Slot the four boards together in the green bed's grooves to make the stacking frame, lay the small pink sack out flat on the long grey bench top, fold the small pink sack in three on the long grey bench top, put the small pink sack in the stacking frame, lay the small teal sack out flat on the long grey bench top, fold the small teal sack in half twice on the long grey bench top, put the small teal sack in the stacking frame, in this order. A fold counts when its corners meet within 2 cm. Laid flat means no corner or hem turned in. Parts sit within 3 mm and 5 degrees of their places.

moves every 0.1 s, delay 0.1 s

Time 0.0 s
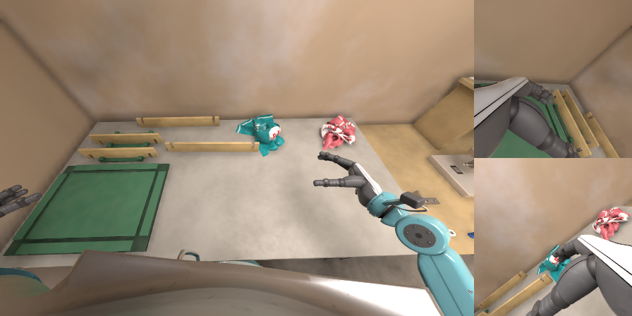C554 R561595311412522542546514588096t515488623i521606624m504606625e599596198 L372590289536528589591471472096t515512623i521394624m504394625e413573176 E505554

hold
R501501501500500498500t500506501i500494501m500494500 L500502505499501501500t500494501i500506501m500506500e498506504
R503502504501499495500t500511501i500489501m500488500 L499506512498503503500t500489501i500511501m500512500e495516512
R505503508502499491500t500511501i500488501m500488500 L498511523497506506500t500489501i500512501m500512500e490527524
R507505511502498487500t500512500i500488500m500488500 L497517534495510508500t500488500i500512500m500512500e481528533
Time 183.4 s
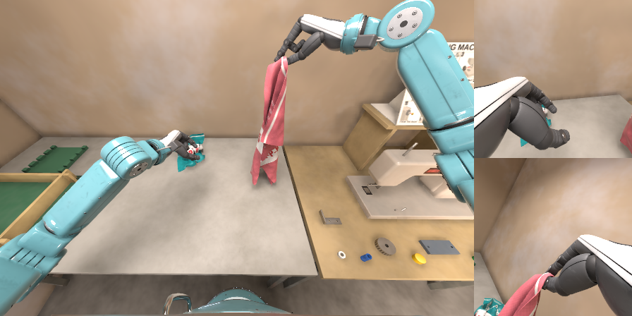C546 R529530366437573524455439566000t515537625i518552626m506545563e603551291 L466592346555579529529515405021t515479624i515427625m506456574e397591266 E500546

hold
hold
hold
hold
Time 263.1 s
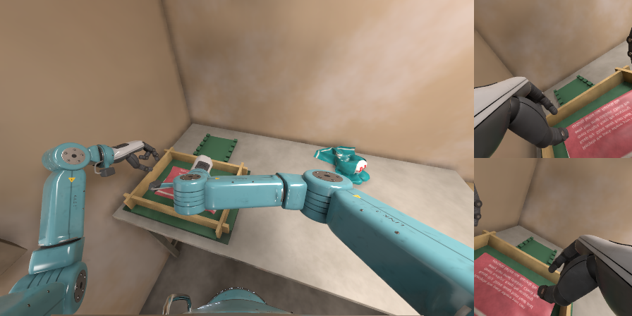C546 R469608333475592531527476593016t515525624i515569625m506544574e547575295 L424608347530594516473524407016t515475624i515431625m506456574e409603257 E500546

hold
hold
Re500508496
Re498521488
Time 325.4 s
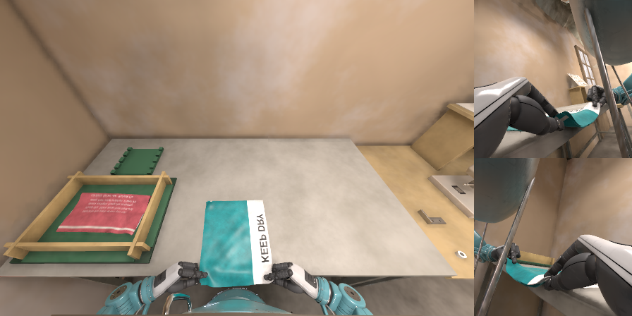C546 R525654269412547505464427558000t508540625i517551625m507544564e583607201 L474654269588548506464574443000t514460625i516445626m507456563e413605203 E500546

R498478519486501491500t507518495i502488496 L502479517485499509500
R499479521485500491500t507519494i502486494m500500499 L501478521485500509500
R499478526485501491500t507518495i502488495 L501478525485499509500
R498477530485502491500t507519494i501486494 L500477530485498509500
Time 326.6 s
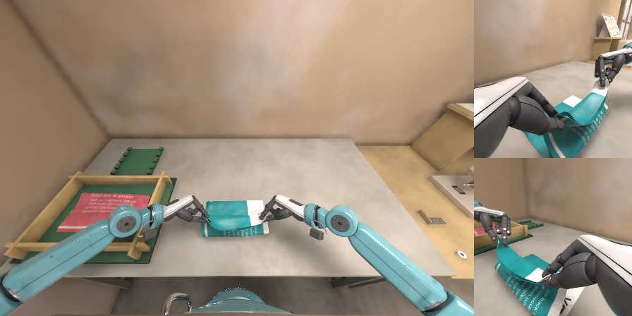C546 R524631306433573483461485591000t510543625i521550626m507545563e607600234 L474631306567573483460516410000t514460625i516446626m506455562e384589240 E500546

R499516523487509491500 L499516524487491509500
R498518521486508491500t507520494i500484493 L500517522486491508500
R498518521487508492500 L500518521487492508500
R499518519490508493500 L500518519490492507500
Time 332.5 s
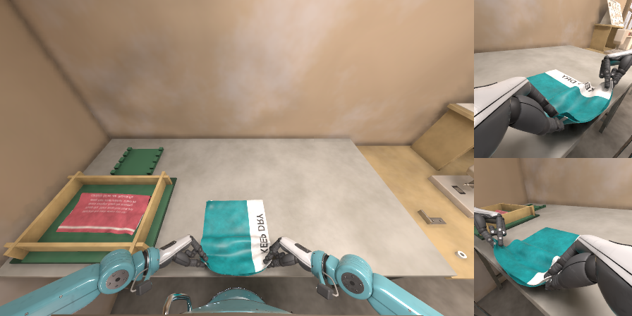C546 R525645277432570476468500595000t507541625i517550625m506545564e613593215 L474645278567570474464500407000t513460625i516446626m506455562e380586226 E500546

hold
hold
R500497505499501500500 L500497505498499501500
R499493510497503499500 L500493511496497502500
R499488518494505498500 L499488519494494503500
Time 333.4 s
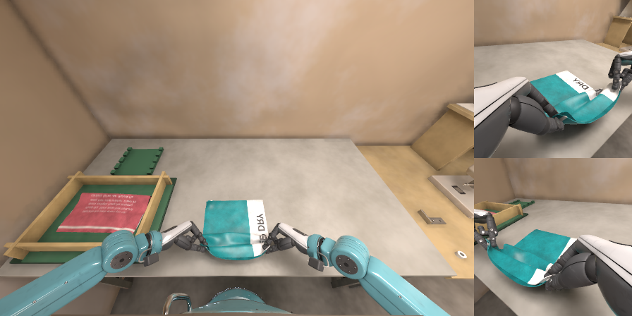C546 R524639288433570476479512597000t507541625i517550625m506545564e607599218 L474639289566570473475487404000t513460625i516446626m506455562e384590228 E500546

R498493535491514495500 L498493535491486505500
R498499535491513495500 L499499535491487506500
R499505535490511495500 L500505534490488506500
R500512533489510495500 L500512533489490505500
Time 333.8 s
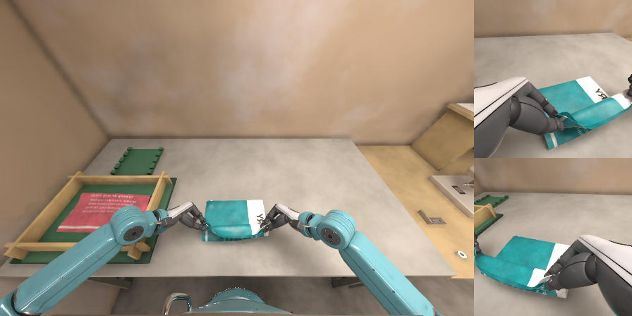C546 R523636303434572479499527596000t507541625i517550625m506545564e596607229 L473636304566572477495474404000t513460625i516446626m506455562e392598236 E500546

R499515531490509496500 L500515532490492504500
R499515525492507497500t509514496i502490496 L500515526493494504500
R500514520495505497500t509516496i502489496m500500499 L500514519495495503500
R500513515497503498500t509515496i502490496 L500513515497496503500
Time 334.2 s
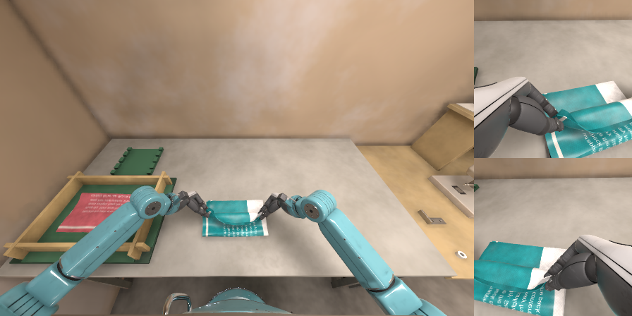C546 R523641315435572477513540591000t507541625i517550625m506545564e588610241 L473641316564572474509460409000t513460625i516446626m506455562e401602247 E500546

R500513513498502498500t508514497i500492497 L500512513498497502500
R500510510499502499500i500492497m500500501 L500510510
R500506506 L500507506499499501500
R500503503500501499500 L500503503
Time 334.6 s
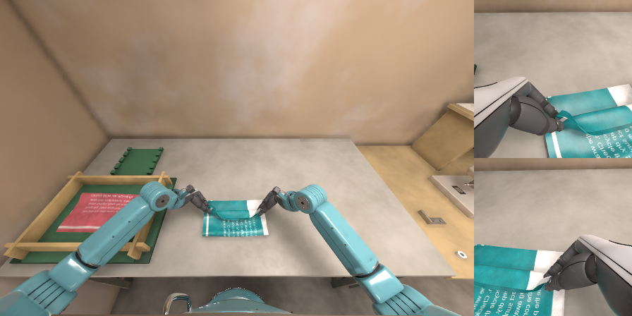C546 R523646321436573476517543589000t507540625i517549625m506545564e585610246 L473646322563573474514457411000t513460625i516446626m506455562e405603251 E500546

hold
hold
hold
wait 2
R500500501 L499500501
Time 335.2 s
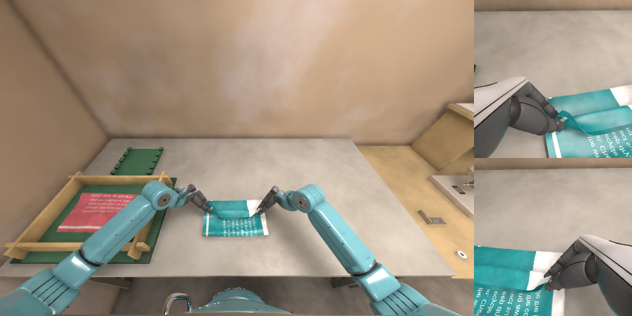C546 R523647322436573477518543588000t507540625i517550625m506545565e584610247 L473647323563573474514456411000t513460625i516446626m506455562e405603252 E500546

R500500502 L500500503
R500500504 L500501505
R500501505 L500501506500501501500
R500501506500500499500 L500501507
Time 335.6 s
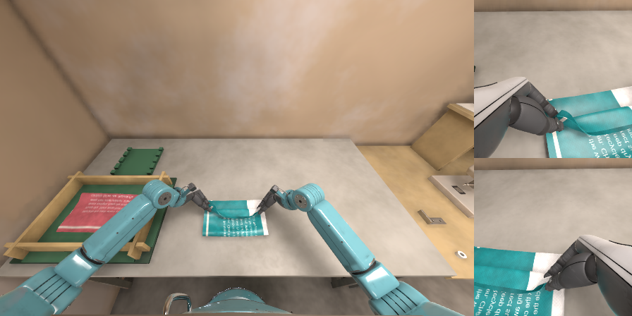C546 R523648323436573477518543588000t507540625i517550625m506545565e584610247 L473648324563573474514456411000t513460625i516446626m506455562e406603253 E500546

R500501505 L500501507500501501500
R500500504 L500500505
R500500503500501500500 L500500503500501500500
hold
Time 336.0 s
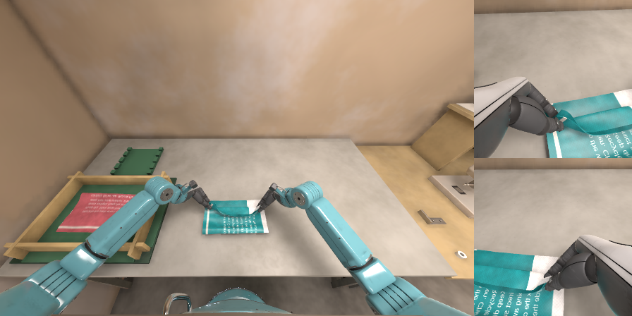C546 R523648325437574477518543588000t507540625i517550625m506545565e583610249 L473648327562574473514457411000t513460625i516446626m506455562e407603255 E500546

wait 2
Rt508511498i501494498m500499501 Lt503485495i502514495m500500501
R500500500501499500500t508502499i500502500m500500502 L500500500501500500500t503495497i501504498m500501505
R500500501502498499500t508489501i499511501m500499504 L500500501502501501500t502506499i499492500m500499507
R500500502502498499500t508490499i498514500m500499508 L500500501503502501500t502510499i498488500m500501510
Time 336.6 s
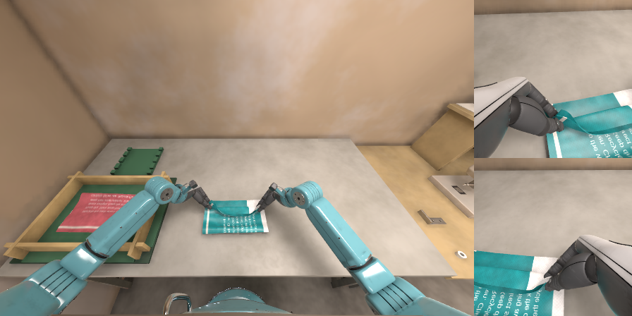C546 R523648325437574478518542589000t507539625i517550625m506545566e583610249 L473648327561574474513457410000t513461625i516446626m507456565e407603256 E500546

R500500502502498499500t507489498i498516499m500499508 Lt502511500i498489499m500501508
R500500501503497500500t502495498i499509499m500500502 L500500501502501500500t501507500i499494499m500502504
R500500502503497500500i499503500m500500502 L500500501503501500500m500500502
R500500502503498499500 L500500500503502501500
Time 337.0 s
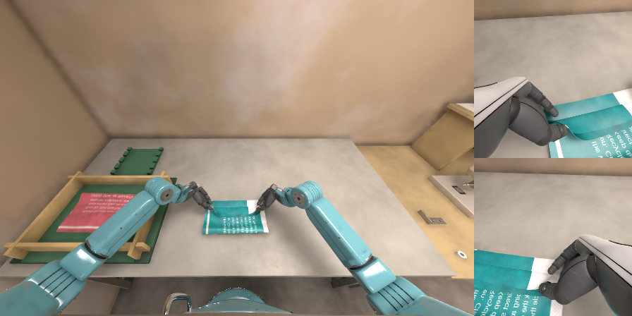C546 R523648326438576478515539591011t516529624i515565625m506544572e583609250 L473648328560576475511461409010t515471624i515436625m507457574e407603255 E500546

R500500502503498499500 L500501501503502501500
R499500502503497499500i500499500 L501500502504502500500
R498501506507496499500 L502501506507503501500
R497502511511494498500 L503502510511506502500
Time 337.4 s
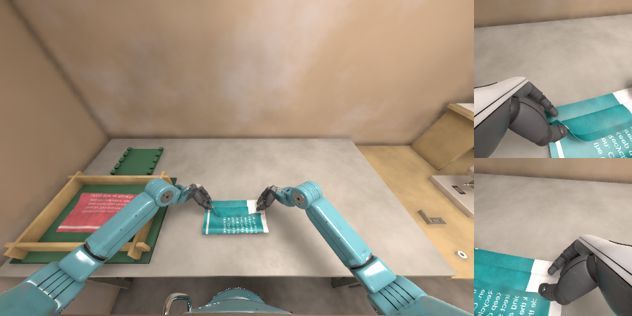C546 R523648327440577479513535593010t516529624i515565625m506543574e584609250 L473648328559577477509465407010t515471624i515435625m507456575e406603255 E500546

R496502513514493497500 L504502514514507502500
R496501516515493497500 L504501515515507502500
R496500517514494497500 L504499517514506502500
R497497519513497498500 L503498518513503502500
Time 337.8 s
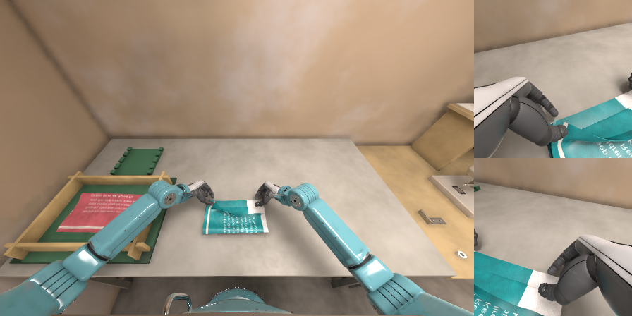C546 R522649333445583488505517598010t516529624i515564625m506543574e584609251 L475649334555582486501483401010t515471624i515435625m507456575e407603255 E500546

R499494518512499498500 L501494518512501502500
R502489515511500499500 L498489515511500501500
R507481507507500500500 L493481508507500500500e490495500
R512475498504499502500t499496500i500504500 L488475499504500498500t500503500i500497500
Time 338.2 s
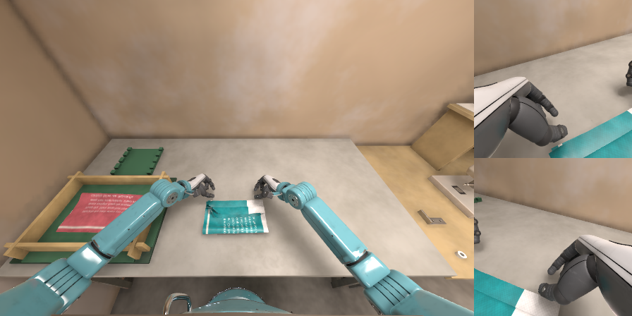C546 R522646341447585502502499600010t516529624i515564625m506543574e583609252 L475646341553585499498501400010t515471624i515435625m507456575e409603256 E500546

R515475486501498503500t499491500i500510500 L485475487501502497500t500509500i500491500
R517480476498496504500t500488500i500512500 L484479476498505496500t500512500i500488500
R518485466496493504500 L483485466495507496500
R518489458494491505500 L482489459494509495500
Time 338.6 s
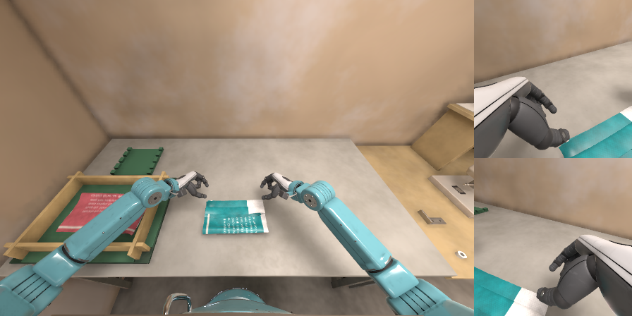C546 R527636336444583502499497600021t515522624i515572625m506544574e592607248 L469636337556583500495503400021t515478624i515428625m507456575e399599253 E500546

R518491455493491505500 L482491455493509495500
R517492457493491505500 L483492457493509495500
R513494468494493504500t500500501 L488495468494507496500
R508497480496495503500 L492497480496505498500
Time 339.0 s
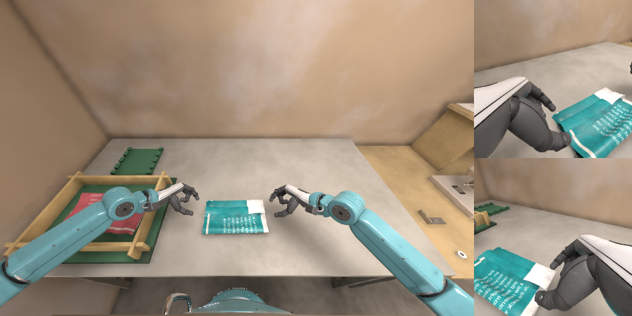C546 R535632315439578486485506599029t515516624i515577625m506543574e607600238 L461632317560578484481494402028t515483624i515423625m507456575e384589244 E500546

R504499491 L496498491
R501499497 L499499497499501499500
hold
R500500500 L500501500
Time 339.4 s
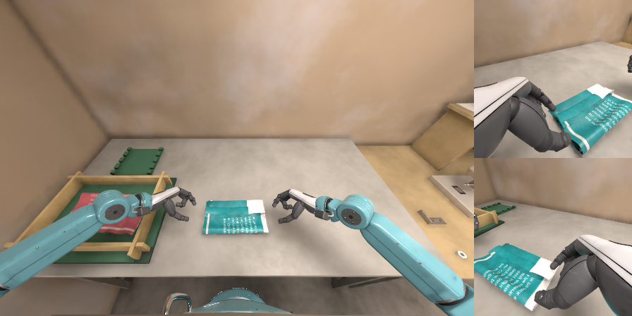C546 R537631312438577483482508598029t515517625i515577625m506544574e611596235 L460631313561577480478492403028t515483624i515423625m507456575e381585242 E500546

R500501500
R498503501502500499500 L502503501503499501500
R495505503506501499500 L505505502506498501500
R491509506510503498500 L509509504510497502500
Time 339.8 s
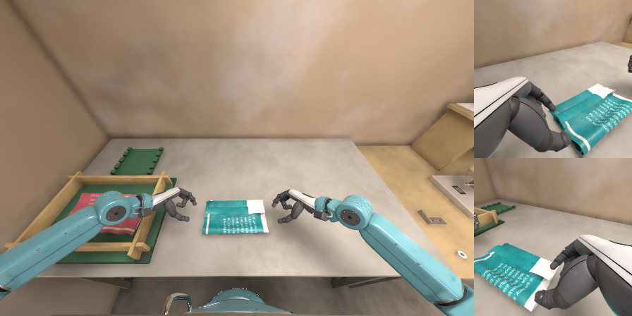C546 R536632312439578484482506598029t515517625i515577625m506544574e611597235 L460632313561578483479495402028t515483624i515423625m507456575e381585241 E500546

R488512508513503497500 L512513505513496502500
R487513509515504497500 L514514505515495502500
R486514509516504497500 L514514505516495503500
R486515508516504497500 L514514506516495503500
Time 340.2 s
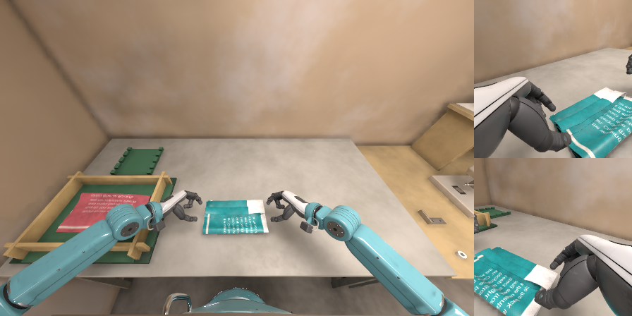C546 R531637316441581503487487598029t515517625i515577625m506543574e604602231 L465637316559581502485513402029t515483624i515423625m507456575e387593236 E500546

R487515508515503497500 L513516506515495503500
R490516507511503498500 L510517505511496502500
R494516506507502499500 L506517503507497501500
R497517504504501499500 L503517503
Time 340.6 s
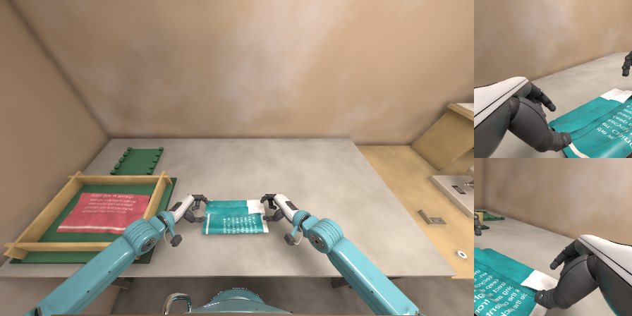C546 R527643320445581520490470595029t515517625i515577625m506543574e594608226 L470644319555581520490531405029t515483624i515423625m507456575e398603228 E500546

R500516502 L501516502
R500512501500500500500 L500512502
R500508501 L500507501
L500503501
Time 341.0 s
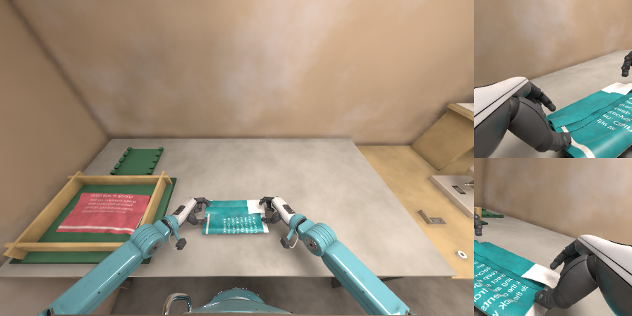C546 R526649321445581522490467594029t515517625i515577625m506543574e592609226 L470649320555580522491532406029t515483624i515423625m507456575e402605228 E500546

hold
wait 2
R500500503 L499500502
R500500505 L500500505
R500501509 L500501509
